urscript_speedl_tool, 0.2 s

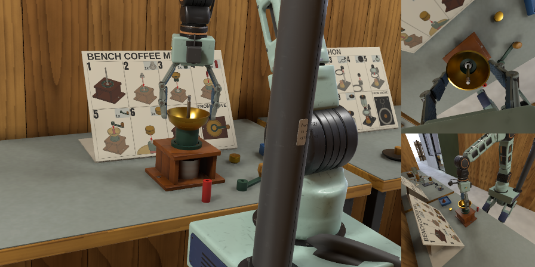R -6 339 1208, 0 100 0, 100 0 9, 102. Base. Camera 506, 2 31 95, 100 -7 0

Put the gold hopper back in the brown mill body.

speedl(in_tool([0.001, 0.001, 0.019, 0.00, 0.00, 0.00]), a=5)
rq_move(81)
set_base([0.000, 0.000, 0.00])
